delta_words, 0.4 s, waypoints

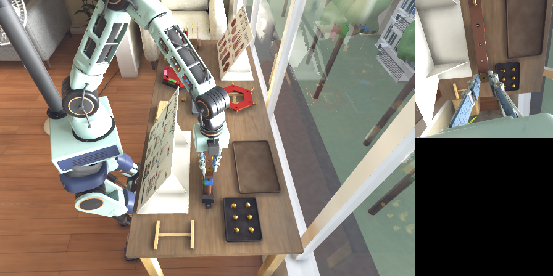R 21 712 496, 0 100 1, 98 0 18, 24. Base. Camera 921, 2 75 66, 100 -2 0

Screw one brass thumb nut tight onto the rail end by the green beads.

R right 1 cw 51 close 11
